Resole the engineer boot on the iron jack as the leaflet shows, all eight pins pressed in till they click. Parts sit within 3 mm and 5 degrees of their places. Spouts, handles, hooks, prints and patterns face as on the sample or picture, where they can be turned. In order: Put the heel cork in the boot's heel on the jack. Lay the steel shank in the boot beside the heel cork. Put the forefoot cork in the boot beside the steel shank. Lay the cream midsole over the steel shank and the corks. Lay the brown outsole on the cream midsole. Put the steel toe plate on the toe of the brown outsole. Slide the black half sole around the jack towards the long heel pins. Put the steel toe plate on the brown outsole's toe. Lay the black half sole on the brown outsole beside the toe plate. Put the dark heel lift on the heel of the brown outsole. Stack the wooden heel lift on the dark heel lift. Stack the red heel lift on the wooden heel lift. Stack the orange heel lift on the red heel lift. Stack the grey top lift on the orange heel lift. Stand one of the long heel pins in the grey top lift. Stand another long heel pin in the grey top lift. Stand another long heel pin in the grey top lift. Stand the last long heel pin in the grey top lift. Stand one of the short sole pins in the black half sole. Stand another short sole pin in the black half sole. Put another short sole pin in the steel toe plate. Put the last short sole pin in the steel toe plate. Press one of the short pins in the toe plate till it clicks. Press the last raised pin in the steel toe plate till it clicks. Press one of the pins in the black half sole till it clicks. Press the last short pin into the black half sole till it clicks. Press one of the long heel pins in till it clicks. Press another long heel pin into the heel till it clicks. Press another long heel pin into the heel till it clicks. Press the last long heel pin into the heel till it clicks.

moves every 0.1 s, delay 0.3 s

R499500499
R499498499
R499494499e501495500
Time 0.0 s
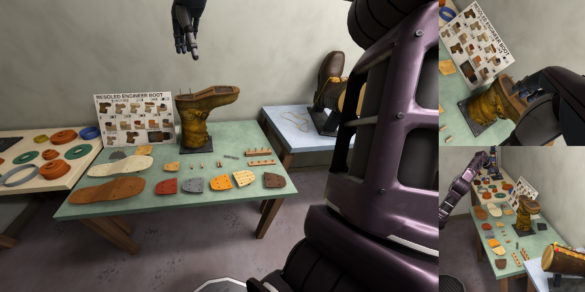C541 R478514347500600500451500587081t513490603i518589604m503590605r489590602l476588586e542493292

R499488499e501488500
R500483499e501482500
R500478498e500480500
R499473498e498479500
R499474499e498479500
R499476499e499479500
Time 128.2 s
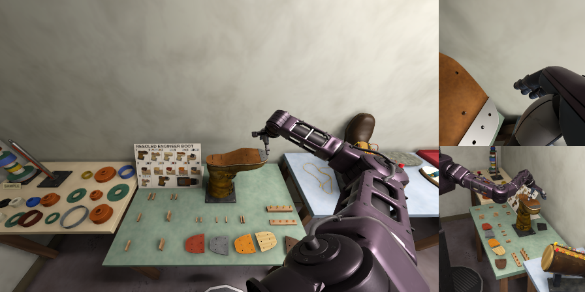C541 R549609372512599497502503600081t513484600i518593602m503595602r490596599l476593582e585569297

R496512520515482487500e498512498
R494515521518476482500e498515497
R491517520520472478500e498518495
R487519517522467474500e498520493
R486523510523463470500e500521490
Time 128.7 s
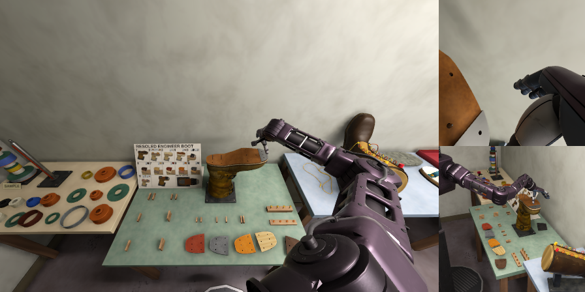C541 R548613381526595519479486597081t513484600i518593602m503595602r490596599l476593582e584573297

R493527502521463469500e504519485
R506530496518468476500e508518480
R519530495513476491500t507502501e509518475
R530529492506485506500t511501501e509518473
R541534488498490516500
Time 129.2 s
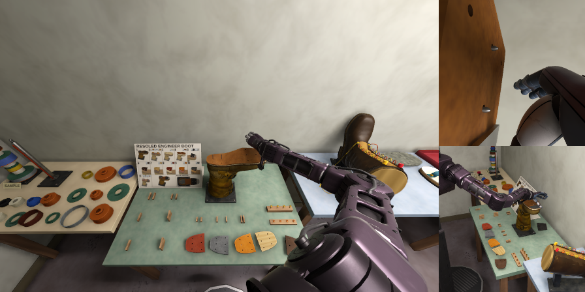C541 R545622389538560570420483558081t506483599i518594602m503595602r490596599l476593582e585582294

R545542477490492518500t520498502e507525467
R552551468485495515500t521494500i500503498e505530463
R557550457482497511500t508498500i507489507e506525463
R504500498500500500500t499500500i510477516r500499500l500499500 B500500500
Rt495500500i511473516
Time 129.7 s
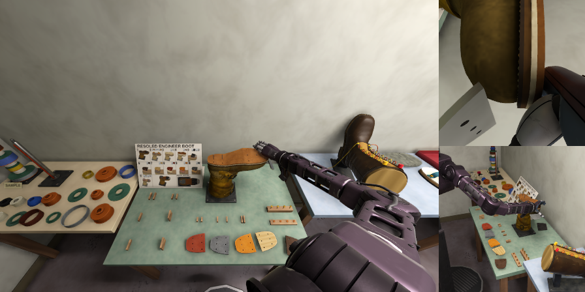C541 R559631382512564576413470539081t513485600i508613588m501596602r490596599l476593582e592584283

Ri510471515
Ri508472511
Ri508471510
Ri507472509
Ri507472509
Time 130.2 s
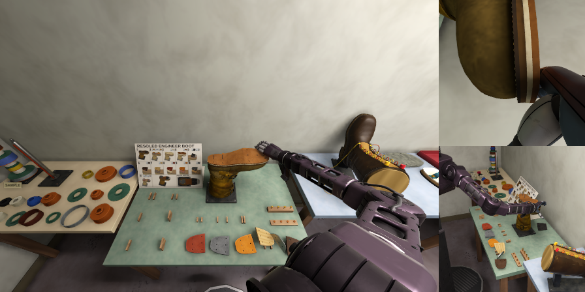C541 R559630382511566574415468541081t514484600i514603595m503595602r490595599l476592582e592583282

Ri507473509
Ri507473509
Ri507473508
Ri507472508
Ri507471508
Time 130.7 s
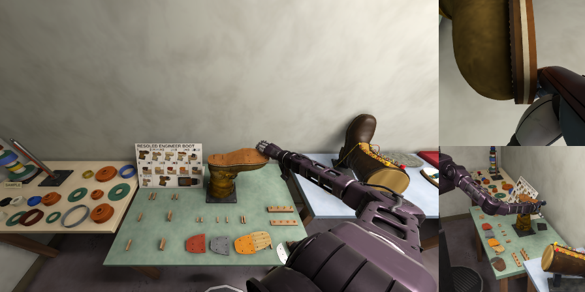C541 R559630383511565575415468541081t513484600i515597599m503595602r490595599l476592582e592584282

Ri507472508
hold
R505506498
R502501500i507473507
R499496502
R498493503
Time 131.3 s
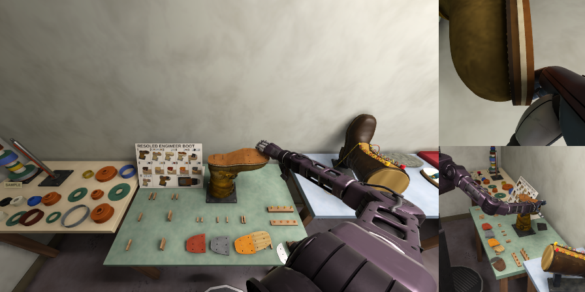C541 R559629383511565575415467541081t513484600i517597600m503595602r490595599l476592582e593584282

R497490503i503482504
R495489503i502489502
R495491503i501499501
R496495501i498514497
R498497500i496519495
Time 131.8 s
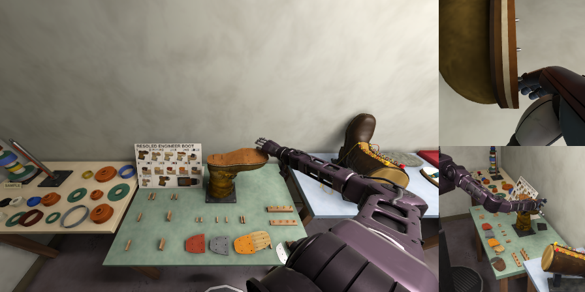C541 R556626384511566575414469540081t513484600i524577606m503595602r490595599l476592582e592579284

Ri495517495
Ri495510496
hold
hold
R498490502
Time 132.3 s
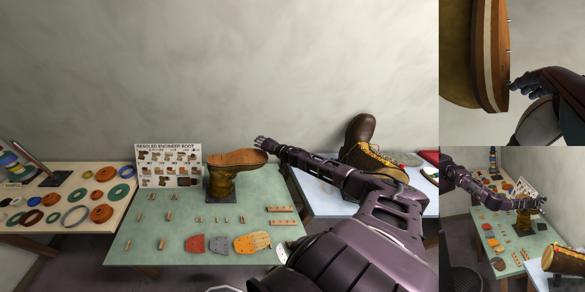C541 R555624385511565575414469540081t513484600i521590603m503595602r490595599l476592582e591577286

R497478505500499501500
R499465506498497502500
R502457505497496503500
R503463501497497503500
R503478496497497502500
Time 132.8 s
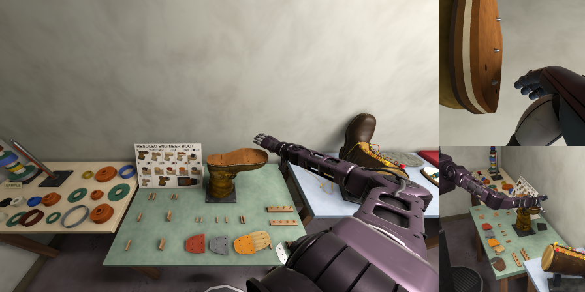C541 R554620386511565575414469540081t513484600i518594601m503595602r490595599l476592582e592573287

R504487494498497502500
R507489493499498502500
R514493484498497503500
R522499472495495504500e513521470
R527509463494493504500e512532463
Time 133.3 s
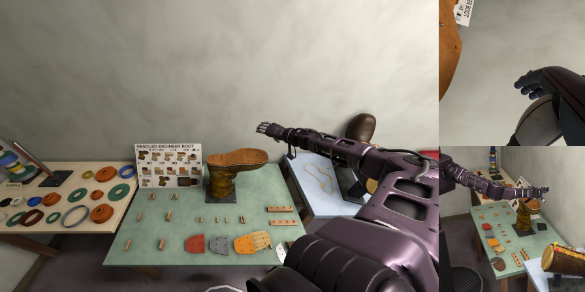C541 R556605387503569572413467536081t513484600i518594601m503595602r490595599l476592582e594561288

R527519458493492505500e508535463
R524527457494493504500e505531466
R522532458494495502500
R517534459496498500500
R514537458497500498500
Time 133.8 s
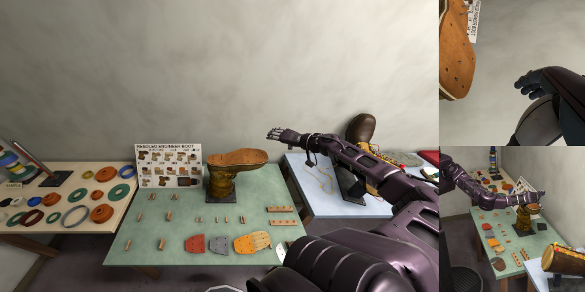C541 R566608372492575566412463530081t513484600i518594601m503595602r490595599l476592582e599572273

R507539460498501496500
R501541461499503495500
R490539467500503495500
R480535474500503495500
R469528484500502495500
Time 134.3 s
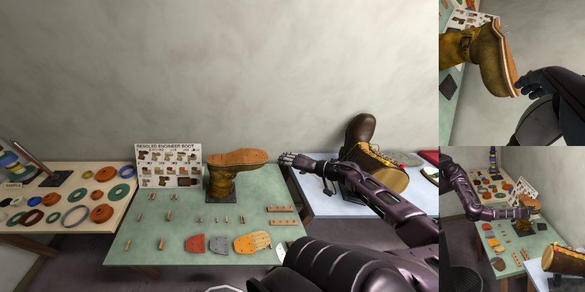C541 R575626351490579560411466530081t513484600i518594601m503595602r490595599l476592582e600582255

R460522493500502496500
R460515498500501497500
R468508501
R481504501
hold
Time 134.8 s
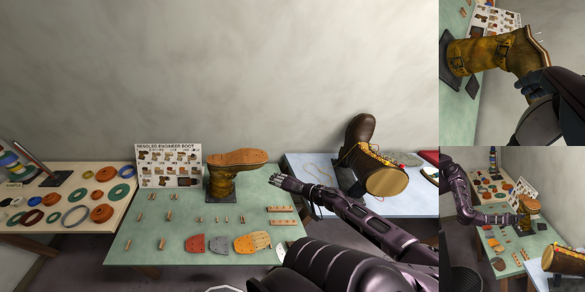C541 R564643339500579561410474534081t513484600i518594601m503595602r490595599l476592582e599586248

hold
hold
hold
hold
hold
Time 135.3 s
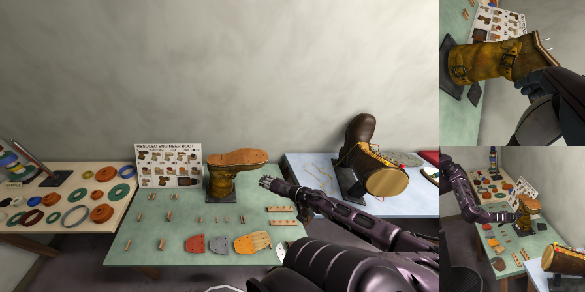C541 R556645339501579561410475535081t513484600i518594601m503595602r490595599l476592582e599584252

R498499501
hold
hold
R499500500
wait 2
R499501500
R499504500e499506500
R499510500e500512500
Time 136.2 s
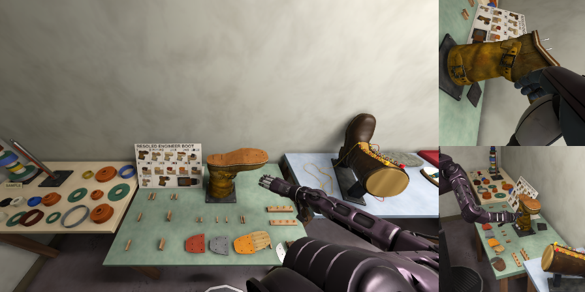C541 R556645340501579561410475535081t513484600i518594601m503595602r490595599l476592582e599584253

R499517500e500519500
R499523500e499525500
R499528500e497529499
R498526500e497528500
R498522500e499524500
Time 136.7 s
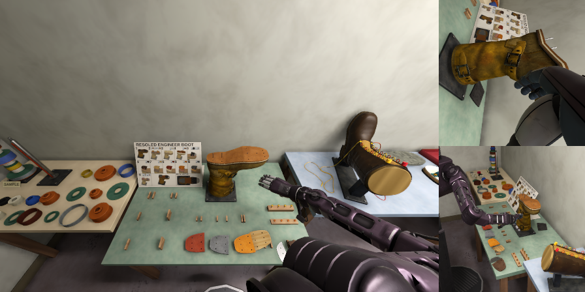C541 R556645340501579561410475535081t513484600i518594601m503595602r490595599l476592582e599584253

R499522500e500523500
R499522500e500523500
R499523500e499524500
R499521500e499523500
R499520500e499522500
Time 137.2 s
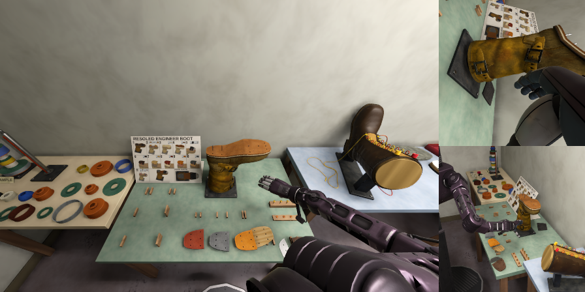C541 R556647340501579561410475535081t513484600i518594601m503595602r490595599l476592582e599585253

R498518500e500520500
R499519500e500520500
R499518500e501520500
R499515500e503516501
R499508500e502509501
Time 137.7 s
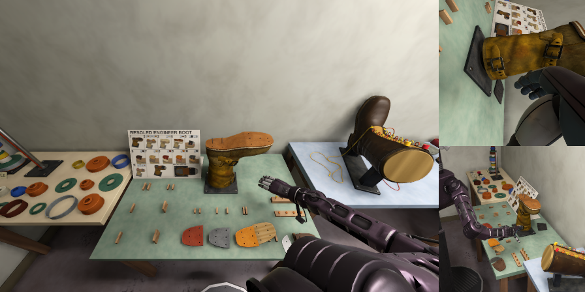C541 R556647340501579561410475535081t513484600i518594601m503595602r490595599l476592582e599586253

Re500504500
hold
hold
hold
R499500500 B501499500
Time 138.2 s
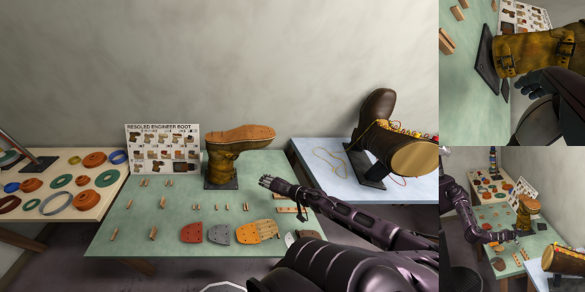C541 R556645340501579561410475535081t513484600i518594601m503595602r490595599l476592582e599583253

B508495500
B520488500
B532481500
B542475500
B547472500
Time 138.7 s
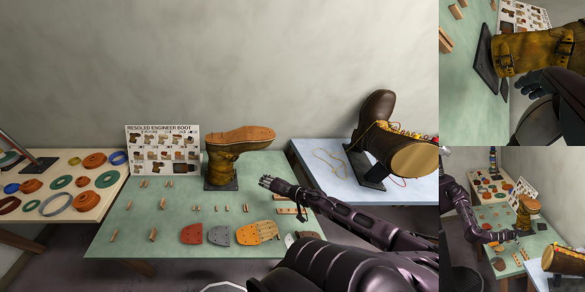C541 R556645341501579561410474534081t513484600i518594601m503595602r490595599l476592582e599584253

B549471500
B547472500
B541476500
B531482500
B518489500
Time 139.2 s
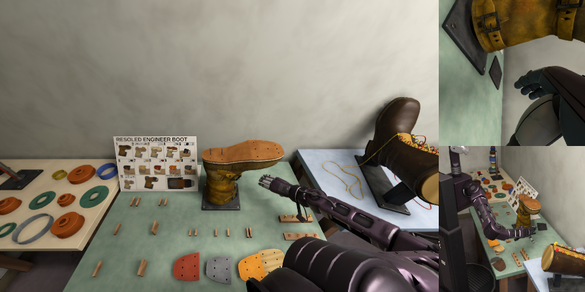C541 R556645340501579561410475535081t513484600i518594601m503595602r490595599l476592582e599584250

hold
R500498496500500500500
hold
hold
R499501503
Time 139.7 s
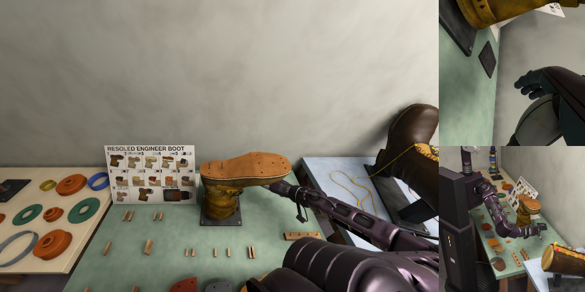C541 R556645339501580561410475535081t513484600i518594601m503595602r490595599l476592582e599583252

hold
hold
hold
Rt501501501i500501500l501499501
Rt518510503i501506497m500504500r500501500
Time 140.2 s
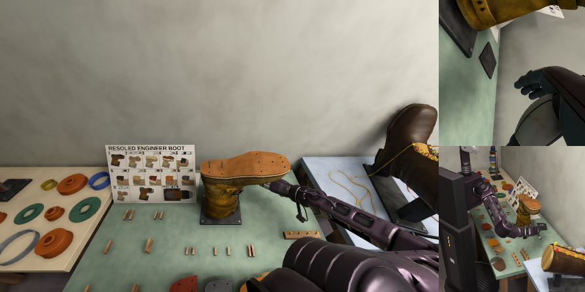C541 R556645340501580560410475535081t513484600i518594601m503595602r490595599l476592582e599584253

Rt543538498i502512494m500514497r499507497l499501499
Rt550565483i504520486m500523492r498514494l495505496
Rt529581466i504520484m500524488r497517491l493507494
Rt494572463m501518488r497517489l492509492
Ri501507493r497513489l495505494
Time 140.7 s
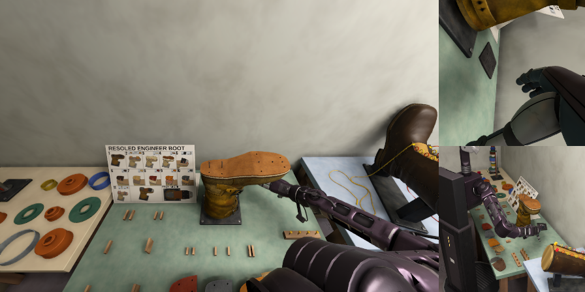C541 R556645340501580560410475535081t543503603i519603597m503604601r489599598l476592582e600584253

Rt484518491i500501498m500505496r499505495l497504495
Rt494501502i500496504m500492507r500496502
Rt495493510i501489510m500447518r502467516l500492507
Rt489487513i502478516m501413494r504428503l506455514
Rt481484512m501421459r505419466l513431492
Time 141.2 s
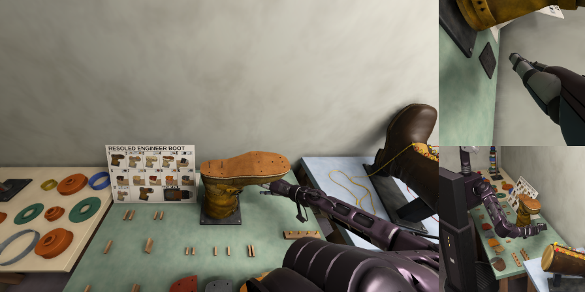C541 R556645340501580560410475535026t551585564i522619583m504627588r486618587l467602573e600584253

Rt481488506i501487508m502457452r504448449l512441466
Rt488495501i500494503r502483460l510473461
Rt496497501i500495503l504496477
Rt500498501m500500495r500500495
R499502500t500498501m500501496r500501496l501500497
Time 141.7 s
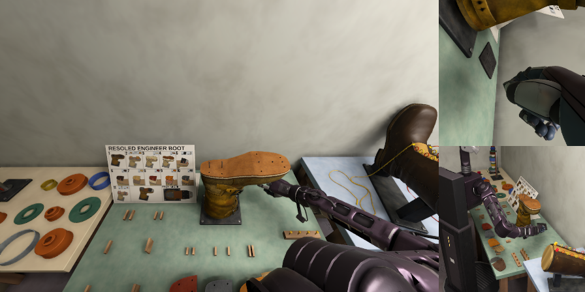C541 R556645340501580560410475535000t530568579i524597600m505533561r491531560l480531560e600584253

R500511498498499500500
R501520496495497500500t500499500
R501529493492495501500
R501533490489494501500
R499531485488495501500
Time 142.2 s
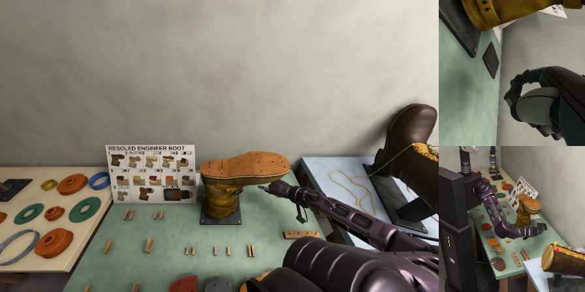C541 R556648339500581559409475534000t528566580i524593602m505533554r492531549l482531546e599585253

R498523484490496501500
R497516484493497500500
R498511487495497500500
R499506493
hold
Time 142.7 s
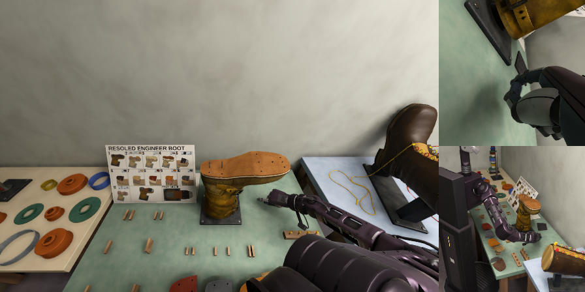C541 R556663332494590544407479530000t528566580i524593602m505534554r492531549l482531546e596591255

hold
hold
Re496508494
Re491518486
Re486525482
R498499500e482528482
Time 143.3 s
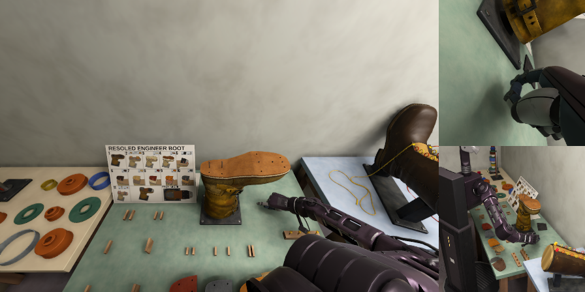C541 R556665330493591541406480529000t528566580i524593602m505534554r492531549l482531546e596592255

Re478530483
R499500500e474531485
Re470531488
Re477522493
hold
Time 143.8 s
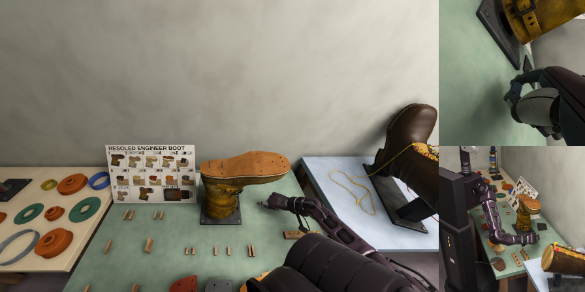C541 R556665330493591541406480529000t528566580i524593602m505534554r492531549l482531546e588604247

hold
R498500501
R493500510
R486500520
R481499530
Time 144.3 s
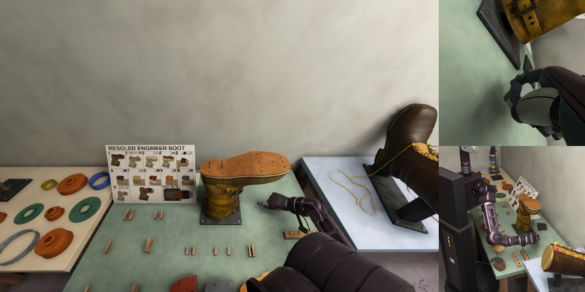C541 R556665330493591541407480529000t528566580i524593602m505534554r492531549l482531546e579613244

R478499534
R477499536
R476499535
R475499535
R473499532501501499500e479505531
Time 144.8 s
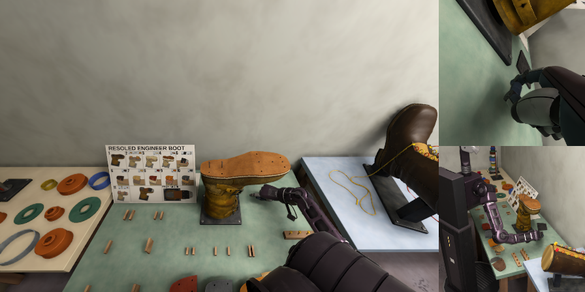C541 R548665343493591541406480529000t528566580i524593602m505534554r492531549l482531546e577614254

R469499527e478506526
R464499521
R461500517500500500500
R461499515
R460499515
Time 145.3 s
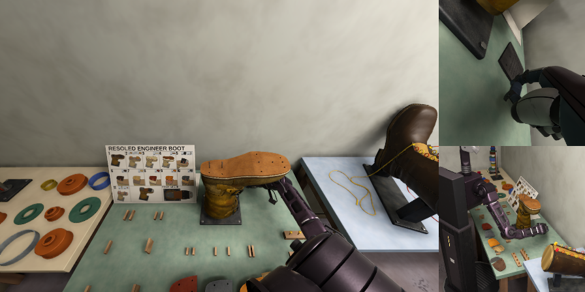C541 R534665359494591541407480530000t528566580i524593602m505534554r492531549l482531546e568617271

R460499515
R460499515
R462499514
R468499512
R475499509
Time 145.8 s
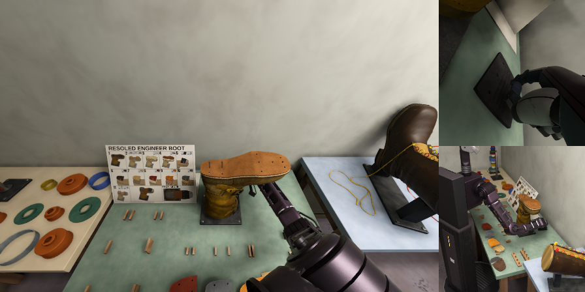C541 R514665368494591541407480530000t528566580i524593602m505534554r492531549l482531546e556619281

R486499504
R495499501
hold
hold
hold
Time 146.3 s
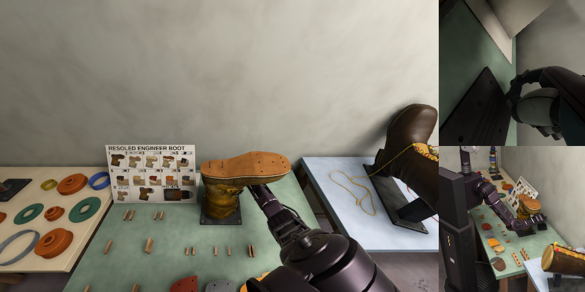C541 R501665373494591541407481530000t528566580i524593602m505534554r492531549l482531546e546619288

hold
R500500498
R501500498
hold
R500499499
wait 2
R499505500
R499511500
R500513500
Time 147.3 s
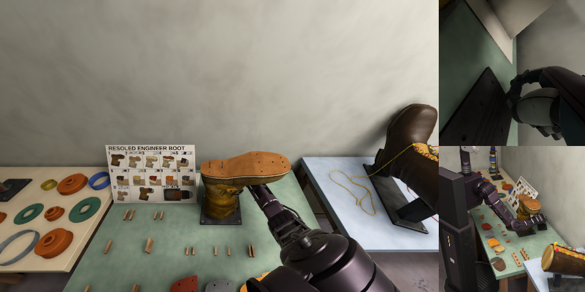C541 R502665372494591541407480530000t528566580i524593602m505534554r492531549l482531546e546619287

R500510499
hold
hold
R499501500
hold
